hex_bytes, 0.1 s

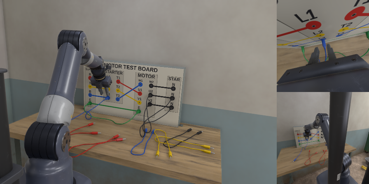R -184 348 1287, 14 86 49, 96 0 -28, 28. Base. Camera 503, 1 25 97, 100 -5 0

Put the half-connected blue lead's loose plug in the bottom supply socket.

7C57AE7D586D7FF743BE5800800800
